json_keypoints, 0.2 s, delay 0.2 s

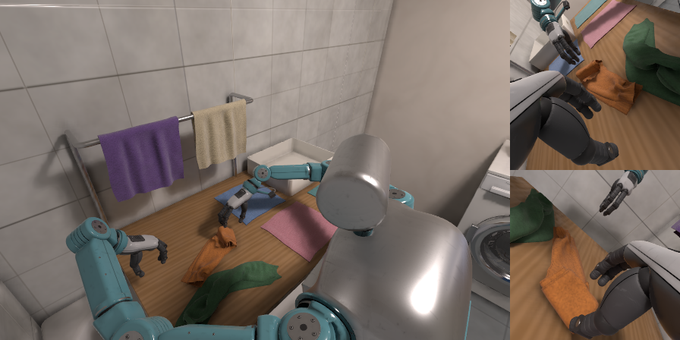R 594 -46 76, 6 27 -96, 21 94 27, 60, tips 15 9 125, 21 84 126, 4 84 125. L 597 286 132, 0 -1 -100, 1 100 -1, 50, tips 15 -14 124, 21 -79 126, 4 -79 125. Base. Camera 30 456 762, 57 -64 -51, -75 -66 -1
{"right": {"points": [587.4, -77.9, 191.7, 585.7, -83.2, 65.4, 602.6, -8.2, 87.3], "thumb": [14.9, 9.5, 124.8], "index": [21.2, 84.3, 125.5], "middle": [3.9, 84.5, 125.1]}, "left": {"points": [597.0, 287.1, 251.9, 597.0, 321.3, 131.7, 596.6, 251.3, 132.2], "thumb": [14.9, -14.2, 124.3], "index": [21.4, -79.3, 125.5], "middle": [3.7, -79.0, 125.3]}, "base": [0.0, 0.0, 0.000]}

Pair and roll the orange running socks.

{"right": {"points": [574.4, -69.9, 177.8, 573.7, -70.3, 51.0, 597.5, 3.5, 77.0], "thumb": [14.9, 8.9, 124.8], "index": [21.1, 84.9, 125.5], "middle": [3.9, 85.0, 125.1]}, "left": {"points": [597.2, 287.1, 251.7, 597.2, 321.4, 131.5, 596.8, 251.0, 132.0], "thumb": [14.8, -13.9, 124.3], "index": [21.3, -80.1, 124.9]}}
